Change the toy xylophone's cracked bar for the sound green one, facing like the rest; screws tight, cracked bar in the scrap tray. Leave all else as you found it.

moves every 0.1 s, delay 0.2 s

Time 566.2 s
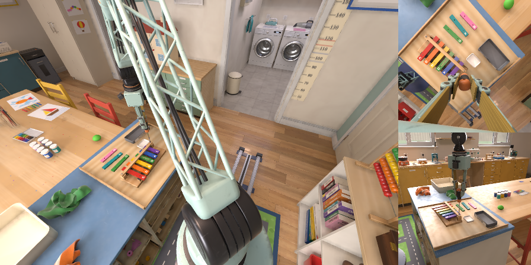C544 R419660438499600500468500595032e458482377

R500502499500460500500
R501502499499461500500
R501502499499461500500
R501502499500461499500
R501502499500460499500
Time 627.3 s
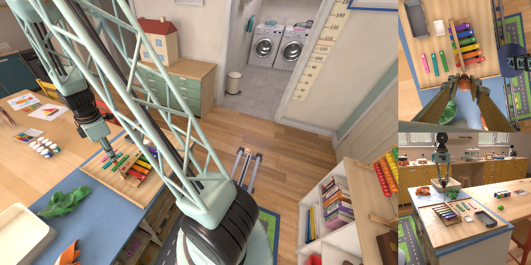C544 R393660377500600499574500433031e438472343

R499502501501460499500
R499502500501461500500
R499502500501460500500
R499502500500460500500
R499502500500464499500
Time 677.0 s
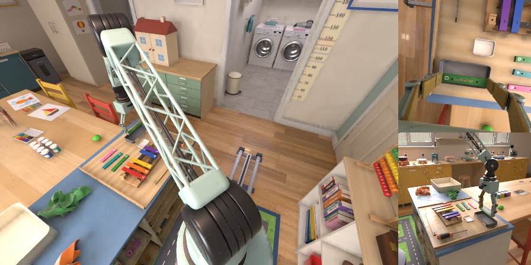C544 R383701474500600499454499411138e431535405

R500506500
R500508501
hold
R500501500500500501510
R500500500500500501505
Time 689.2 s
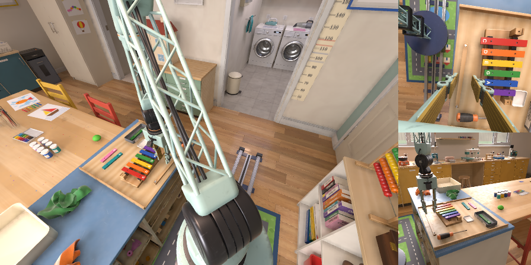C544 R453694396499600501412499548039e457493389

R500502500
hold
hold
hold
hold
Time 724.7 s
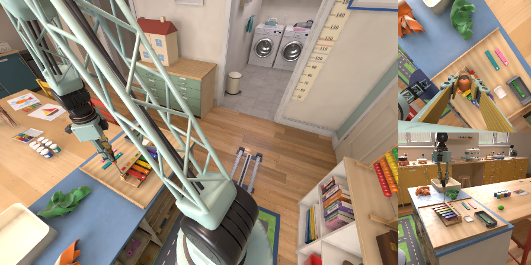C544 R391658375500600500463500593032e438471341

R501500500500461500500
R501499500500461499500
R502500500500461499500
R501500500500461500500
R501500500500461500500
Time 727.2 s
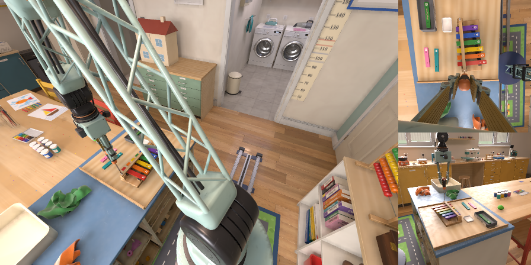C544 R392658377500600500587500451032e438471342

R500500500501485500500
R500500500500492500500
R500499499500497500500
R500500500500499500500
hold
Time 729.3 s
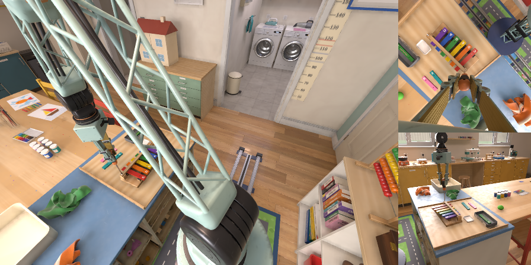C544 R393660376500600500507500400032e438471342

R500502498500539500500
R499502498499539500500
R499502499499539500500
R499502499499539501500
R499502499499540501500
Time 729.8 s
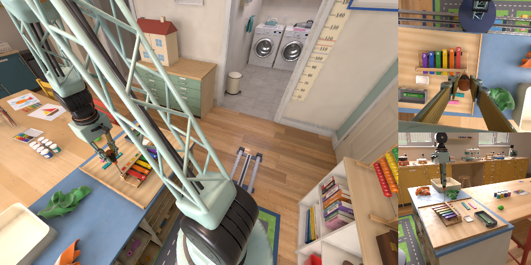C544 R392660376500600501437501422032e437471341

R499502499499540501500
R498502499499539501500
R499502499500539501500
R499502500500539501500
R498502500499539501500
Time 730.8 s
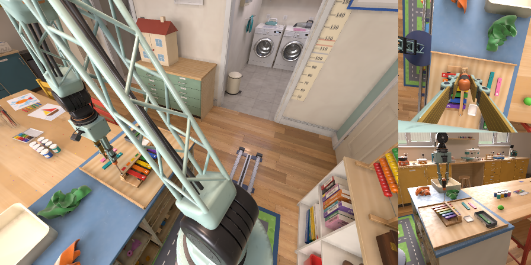C544 R391660375500600500418500558032e436472341

R499502501500540500500
R499502501500540500500
R500502501500539500500
R500502501500539501500
R500502501500537500500
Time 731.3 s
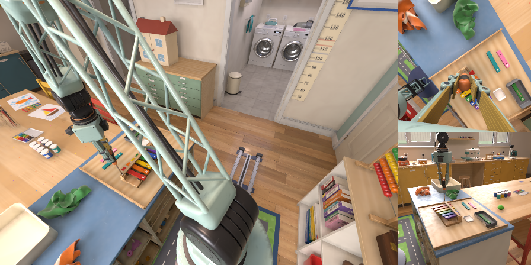C544 R391660376500600500480500598032e436472342

R500502501500531500500
R500502500500523500500
R501502500500515500500
R500502500500509500500
hold
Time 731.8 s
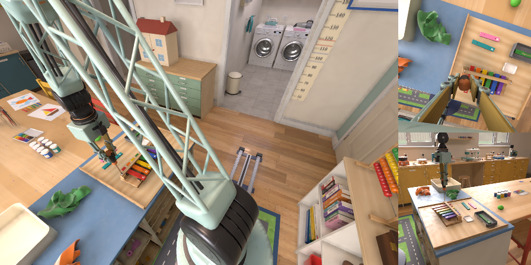C544 R391660376500600500536500593032e436472342

hold
R501500500
R501498500
R501496500
R500495500500497500500
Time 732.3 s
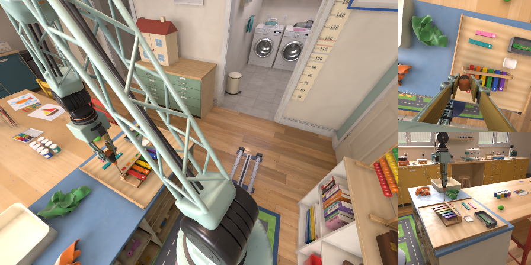C544 R391660376500600500541500591032e437472342

R499497500500483500500
R500499499500467500500
R500500499500460500500
R500500498500460500500
R500500498500460500500
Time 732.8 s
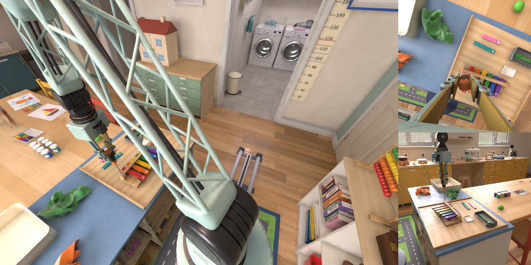C544 R391659376500600500508500600032e438471341

R501500499500461499500
R501499499500461499500
R501499499500461500500
R501500499500462500500
R502500500500462500500
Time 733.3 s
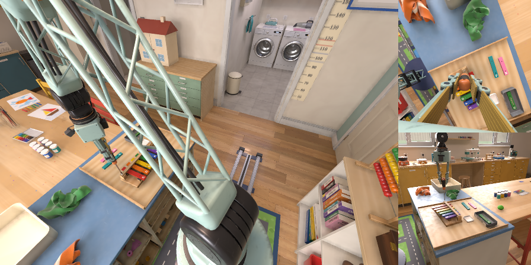C544 R391658375500600500437500577032e438471340

R502500500500461500500
R502499500500461500500
R501500500500461500500
R501500500500461499500
R502500500500461499500
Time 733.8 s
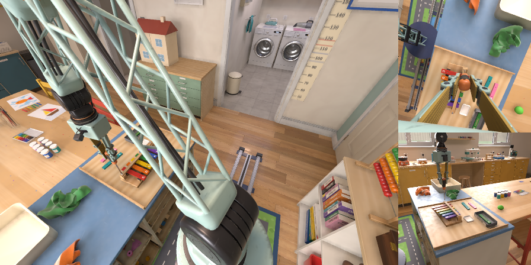C544 R392658375499600500401499514032e438470341

R501499501500461500500
R501500501500461500500
R501500501500461500500
R501500501500461500500
R501499501500461500500
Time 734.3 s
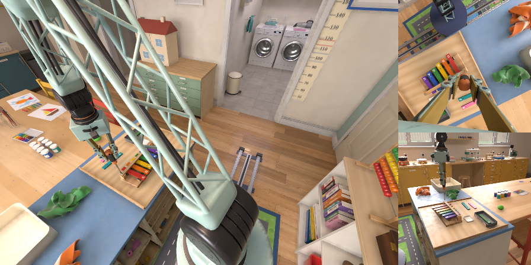C544 R393659375500600500418500442032e438470341

R501500502500461500500
R500500502500461500500
R500500501500461500500
R500500501500461500500
R499500502501461500500
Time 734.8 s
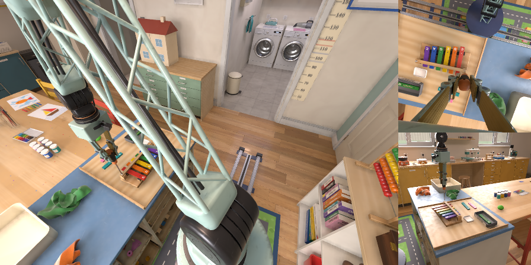C544 R393659376500600500472500404032e439471341

R499500502500461500500
R499499501500461500500
R499499501500461500500
R499500501500461500500
R499500501500460500500
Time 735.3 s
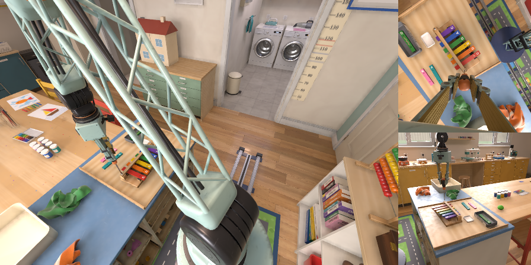C544 R393658377500600500546500411032e439471342

R499500500500463500500
R499500500500470500500
R499500500501478500500
R499500500500486500500
R500499500500492501500
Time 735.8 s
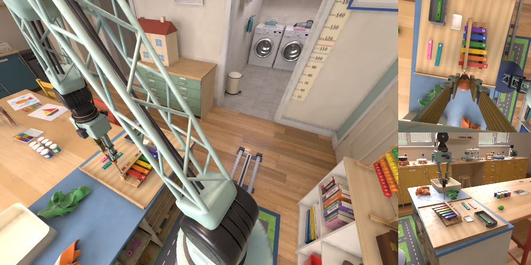C544 R392659377500600500594500465032e438471342

hold
hold
R500500500500500500500
hold
hold
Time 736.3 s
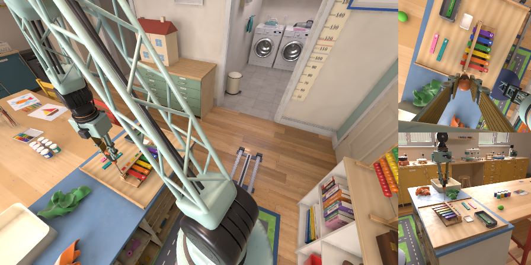C544 R392658377499600500597501475032e438471342

R500501500
R500503500
R500506500
R500505500500509500500
R501502500500526499500
R502502499500537499500
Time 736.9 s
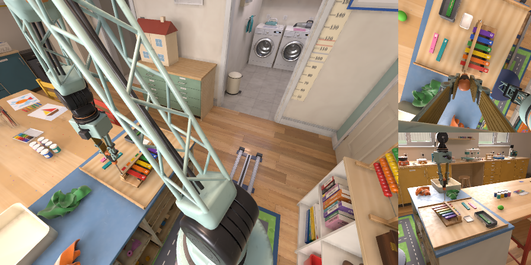C544 R392660377500600500597500475032e437472343

R502502499500541500500
R502502498499541500500
R501502499499540499500
R500502499499540499500
R501502498499540500500
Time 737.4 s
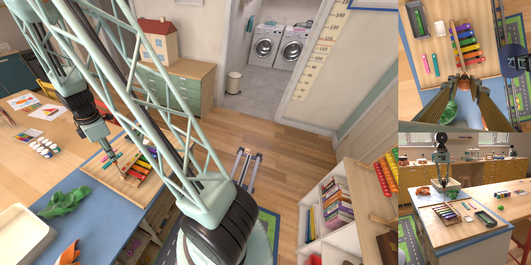C544 R393660377500600500557501417032e438472342

R501502498499539500500
R500502499499540500500
R500502499499540500500
R500502498499539500500
R500502498500539500500
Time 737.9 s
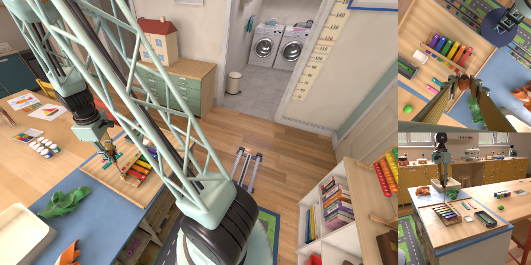C544 R393660376500600500484500401032e437471342

R500502498500540500500
R499502499499540500500
R499502499499539500500
R499502499500540500500
R499502499500540501500
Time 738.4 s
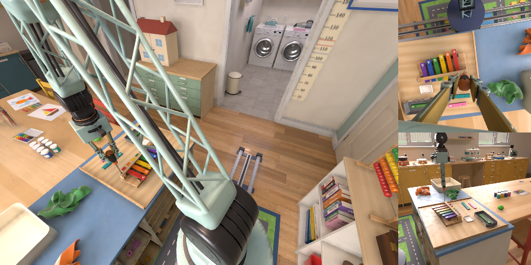C544 R393660375500600500421500438032e437472342

R500502500500539501500
R499502501500539500500
R499502500500540500500
R499502500500540500500
R499502500500540500500
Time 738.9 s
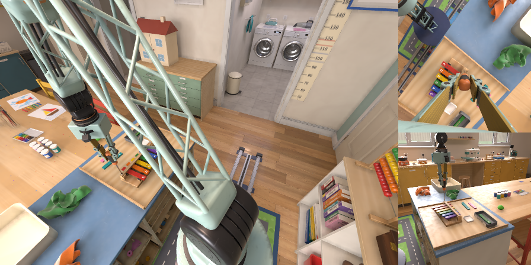C544 R392660375500600500400500508032e437472342

R499502501500540500500
R499502501500540500500
R500502501500539500500
R499502501500539500500
R500502501500540500500
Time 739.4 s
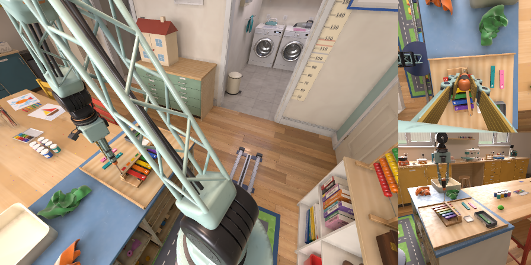C544 R391660375500600500428500569032e437472342

R500502501500540500500
R500502501500540500500
R500502501500539500500
R500502501500534500500
R500502501500528500500
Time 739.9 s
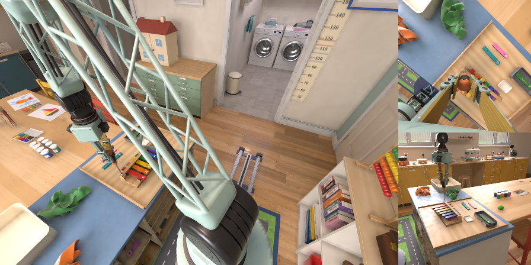C544 R391660376500600500502500600032e436472342

R500502501500519500500
R501502500500511500500
R501502500500506500500
hold
R500502500
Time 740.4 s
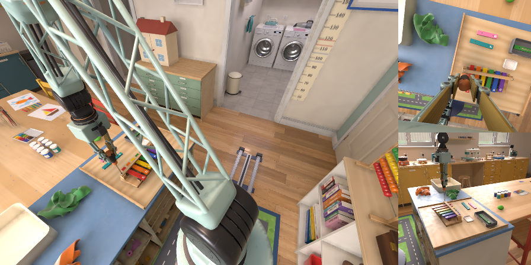C544 R391660376500600500539500592032e436472342

hold
hold
R501500500
R501498500
R500496500
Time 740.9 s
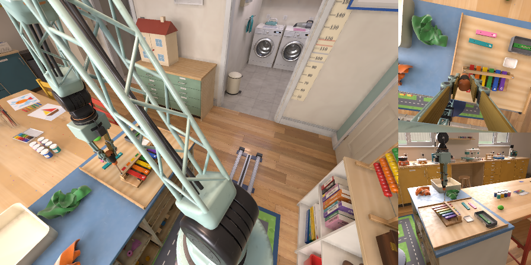C544 R391660376501600500541500591032e436472342

R500495500500498500500
R500497500500485500500
R500499500500470500500
R500500499500462500500
R501500499500461500500
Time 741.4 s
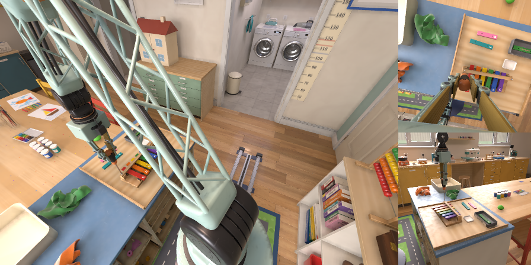C544 R391659376500600500532500595031e437471341

R501500499500462500500
R501499500500461500500
R501499500500461500500
R501500500500462500500
R500500500500461500500
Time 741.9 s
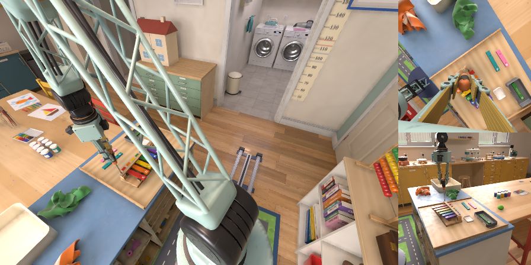C544 R391659376500600500460500591031e438471341

R501500500500461500500
R501499500500461500500
R501500500500461500500
R501500500500461499500
R501500500500461499500
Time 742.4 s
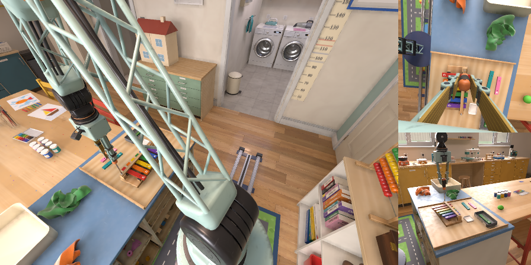C544 R392659376499600500405499533031e438471341

R500500500500461500500
R500500501500461500500
R501500501500462500500
R501499501500461500500
R500499501500461500500
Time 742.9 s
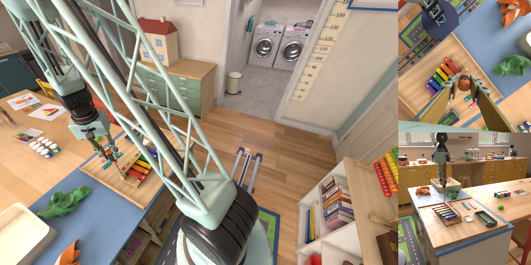C544 R392659376500600500406500466031e438471341

R500500501500461500500
R500500501500461500500
R500500501500461500500
R500500501500461500500
R500500501500461500500
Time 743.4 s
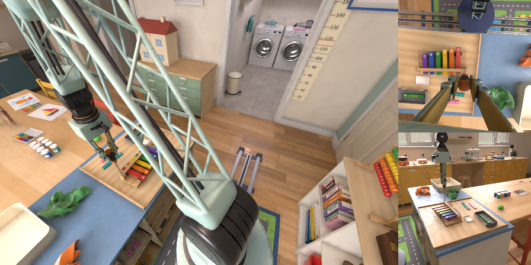C544 R392659376500600500461500408031e438471342

R500499500500461500500
R499500500501461500500
R499500501501461500500
R499500501500460500500
R499499500500459500500
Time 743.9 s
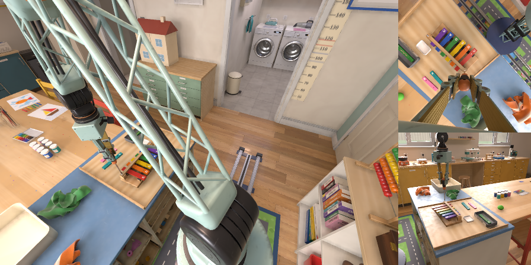C544 R392659377500600500528500404031e438471342

R499500500500459500500
R500500500500462500500
R500500500500469500500
R499500500500476500500
R499500500500484500500
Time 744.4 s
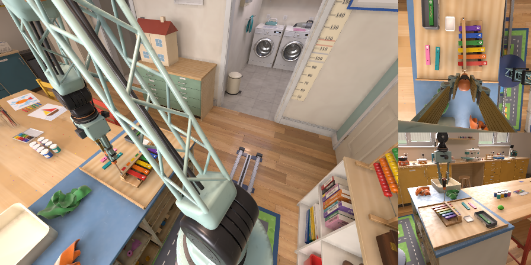C544 R392659377500600500589500455031e438471342

R500500500500491500500
hold
hold
hold
hold
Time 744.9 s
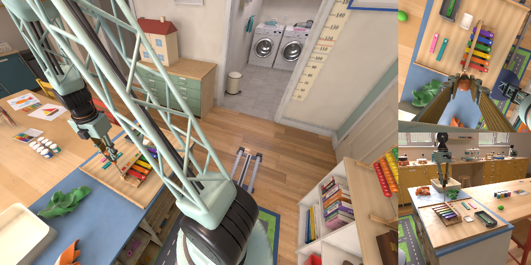C544 R392659377500600500597500475031e438471342

R500501500
R500504500
R500506500500502500500
R501504499500517500500
R501502500500533500500
R501502500500540500500
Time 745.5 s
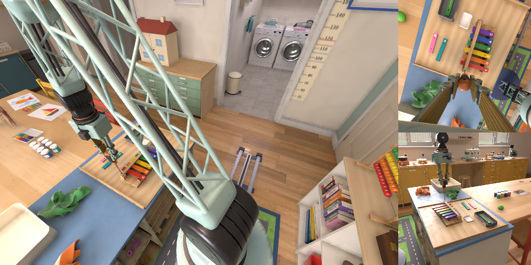C544 R392660377500600500596500471031e437472342

R501502500499541500500
R501502499500541500500
R501502499500541500500
R500502499500541500500
R500502500499540500500
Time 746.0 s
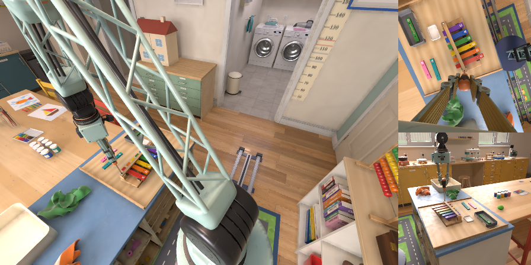C544 R392660377500600501542501409031e437472342

R501502499499539500500
R501502499500540500500
R500502498500540500500
R500502499499539499500
R499502499499539500500
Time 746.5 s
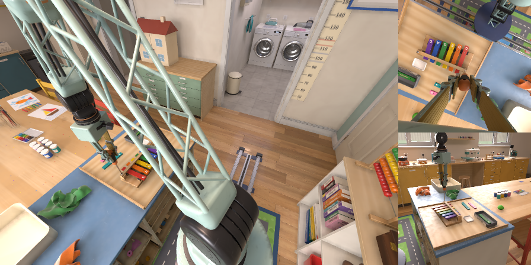C544 R393660376499600501468501405031e437471342

R500502499500539500500
R500502499500539500500
R499502499500540500500
R499502499500539500500
R499502499500539500500
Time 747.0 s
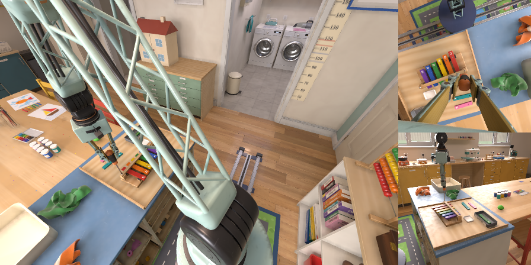C544 R392660375500600500412500452031e437472342

R500502500499539500500
R500502500499540501500
R499502500500540500500
R499502499500539500500
R498502500500539500500
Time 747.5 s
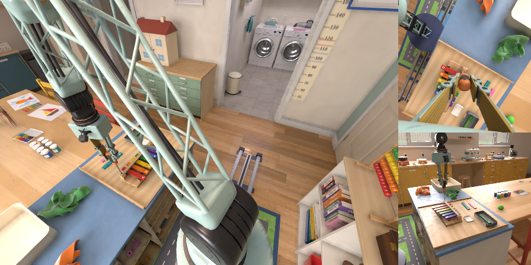C544 R392660375499600500403499525031e437472342

R499502500500539500500
R499502501499540500500
R499502501499540500500
R500502500500539501500
R499502500500539500500
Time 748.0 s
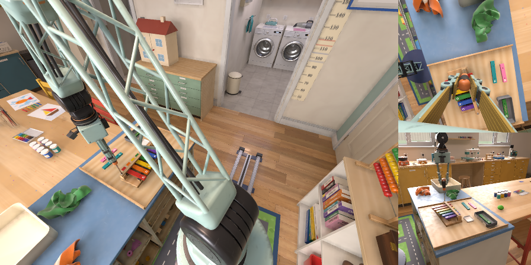C544 R391660375500600500447500585031e436472342

R499502501500539500500
R499502501499539500500
R500502501500536500500
R500502500500530500500
R500502500500523500500
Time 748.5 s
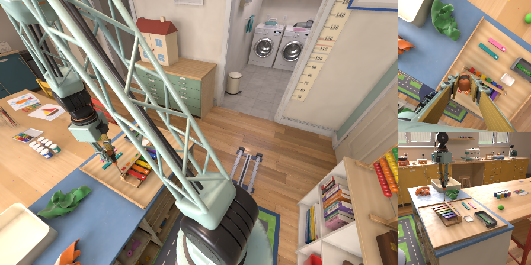C544 R391660376500600500511500599031e436472342

R501502501500515501500
R501502500500508501500
R500501500
hold
hold
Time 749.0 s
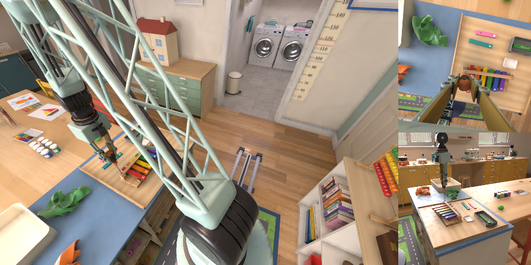C544 R391660376499600500541500591031e436472342

hold
R500499500
R500497500
R500496500
R500496500500497500500
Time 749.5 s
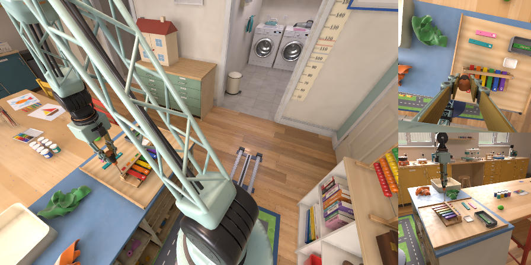C544 R391660376500600500541500591031e437472342

R500497500500482500500
R500499499500467499500
R501500499500461500500
R501500499500461500500
R501499499500461500500
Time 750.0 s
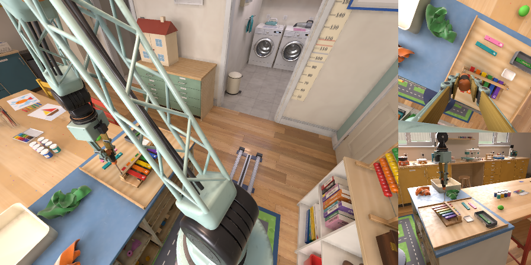C544 R391659376500600500508500600031e437471341

R500500499500461500500
R501500499500461499500
R501500499500462500500
R501500499500462500500
R501500500500461500500
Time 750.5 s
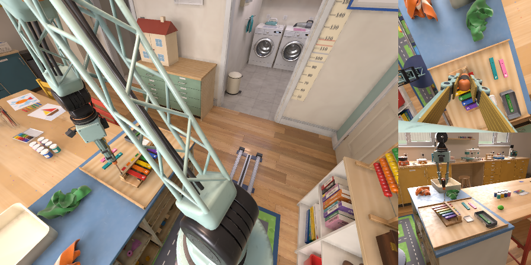C544 R392659375500600500438500578031e437471341

R501499500500461500500
R502499500500461500500
R502500500500461500500
R501500501500461499500
R501500501500461499500
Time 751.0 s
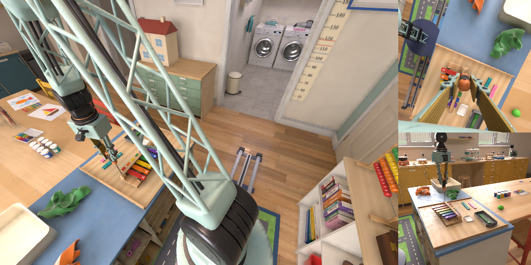C544 R392659375499600500400499508031e438471341

R501500500500461500500
R501500501500461500500
R501499501500461500500
R500500501500461500500
R500500501500461500500
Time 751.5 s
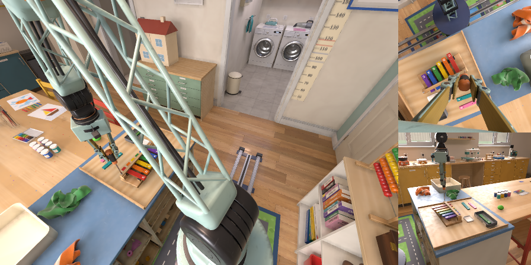C544 R393659375500600500418500443031e438471341

R500500501500461500500
R501499501500461500500
R500499502500461500500
R499500502500461500500
R499500501500461500500
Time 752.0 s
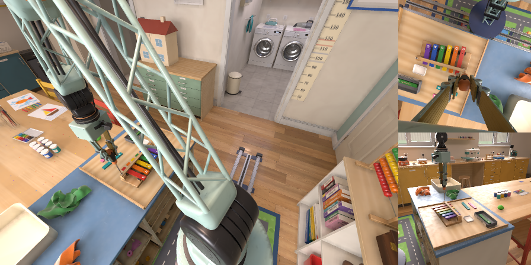C544 R393659376500600500486500401031e438471342

R499500501501461500500
R499500501501461500500
R499500501500460500500
R499500501500459500500
R499500500500459500500
